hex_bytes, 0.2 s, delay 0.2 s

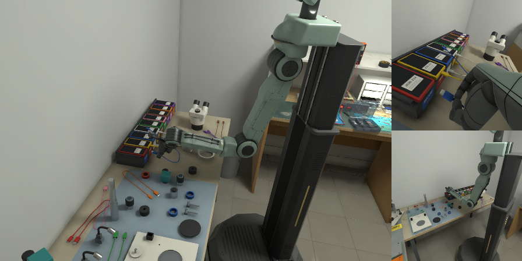R -132 915 1250, -36 93 7, 18 0 98, 0, tips 23 46 129, 25 64 130, 9 54 76, -13 51 68. Base. Camera 1745, 3 52 86, 100 -6 0

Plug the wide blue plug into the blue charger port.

81C8028F8800800800FFF800800800800800800800800800800800800800800800
